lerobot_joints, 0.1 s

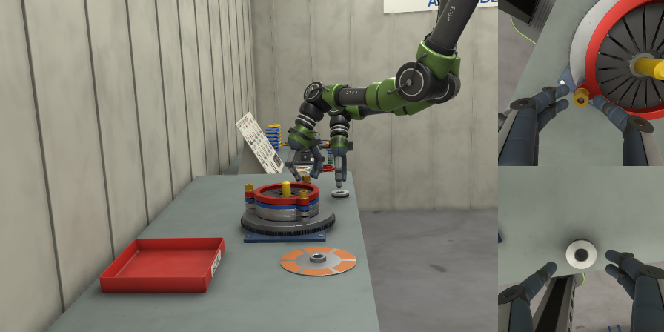R joints 23 -2 85 38 -96 71, 419 -294 61, 0 0 -100, -9 -100 0, 72, tips 0 -45 146, 12 44 147, -12 44 147. L joints -41 22 66 -35 -77 -105, 524 -90 130, -6 -3 -100, 87 49 -7, 34, tips 0 26 145, 12 -25 147, -12 -25 147. Torso joints 839. Base. Camera 462 1613 519, 13 -97 -20, -99 -12 -6
{"right_j1.pos": 23.4, "right_j2.pos": -1.9, "right_j3.pos": 84.8, "right_j4.pos": 37.9, "right_j5.pos": -95.9, "right_j6.pos": 71.2, "right_grip.pos": 57, "right_thumb_x.pos": 0.0, "right_thumb_y.pos": -44.9, "right_thumb_z.pos": 145.5, "right_index_x.pos": 11.5, "right_index_y.pos": 43.6, "right_index_z.pos": 146.5, "right_middle_x.pos": -11.5, "right_middle_y.pos": 43.8, "right_middle_z.pos": 146.5, "left_j1.pos": -40.6, "left_j2.pos": 22.3, "left_j3.pos": 65.6, "left_j4.pos": -34.8, "left_j5.pos": -76.6, "left_j6.pos": -105.2, "left_grip.pos": 27, "left_thumb_x.pos": 0.0, "left_thumb_y.pos": 26.2, "left_thumb_z.pos": 145.4, "left_index_x.pos": 11.5, "left_index_y.pos": -25.2, "left_index_z.pos": 146.7, "left_middle_x.pos": -11.5, "left_middle_y.pos": -25.2, "left_middle_z.pos": 146.7, "t1.pos": 839.3, "forward.pos": 0.0, "left.pos": 0.0, "turn_left.pos": 0.0}

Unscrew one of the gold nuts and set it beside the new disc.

{"right_j1.pos": 23.5, "right_j2.pos": -1.9, "right_j3.pos": 84.7, "right_j4.pos": 37.9, "right_j5.pos": -95.9, "right_j6.pos": 71.2, "right_grip.pos": 57, "right_thumb_x.pos": 0.0, "right_thumb_y.pos": -45.4, "right_thumb_z.pos": 145.1, "right_index_x.pos": 11.5, "right_index_y.pos": 43.5, "right_index_z.pos": 146.5, "right_middle_x.pos": -11.5, "right_middle_y.pos": 43.7, "right_middle_z.pos": 146.5, "left_j1.pos": -40.6, "left_j2.pos": 22.4, "left_j3.pos": 64.9, "left_j4.pos": -34.9, "left_j5.pos": -76.1, "left_j6.pos": -105.0, "left_grip.pos": 27, "left_thumb_x.pos": 0.0, "left_thumb_y.pos": 26.5, "left_thumb_z.pos": 145.4, "left_index_x.pos": 11.5, "left_index_y.pos": -25.4, "left_index_z.pos": 146.2, "left_middle_x.pos": -11.5, "left_middle_y.pos": -25.4, "left_middle_z.pos": 146.2, "t1.pos": 839.3, "forward.pos": 0.0, "left.pos": 0.0, "turn_left.pos": 0.0}
